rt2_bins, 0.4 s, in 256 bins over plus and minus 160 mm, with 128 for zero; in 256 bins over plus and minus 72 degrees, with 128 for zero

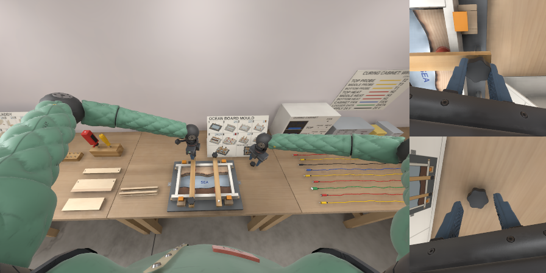R 666 -339 49, 0 0 -100, -83 -56 0, 50. L 669 71 115, 0 0 -100, 97 -23 0, 32. Base. Head 0 46. Camera 147 -2 836, 69 0 -72, 0 -100 0

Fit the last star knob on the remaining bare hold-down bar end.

0 127 130 105 128 128 138 232 128 128 128 128 128 128 255 128 128 128 128 128
